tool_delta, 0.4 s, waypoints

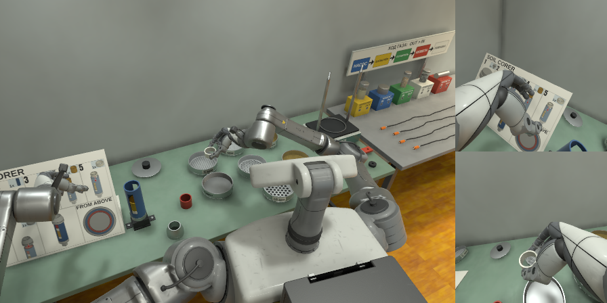R -54 769 944, -70 71 -9, -13 0 99, 24, tips 14 22 134, 16 76 135, 7 48 68, -11 47 60. L -440 679 681, 32 67 67, 91 0 -42, 62, tips 12 -12 134, 25 -90 136, 7 -90 135, -11 -43 71. Base. Camera 1711, 1 63 77, 100 -1 0

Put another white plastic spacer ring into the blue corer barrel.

R605429576525499475485t499514497i501486497m500500500r500500500 L500500500500500500501t500500500i500500500m500500500r500499500 B500500500
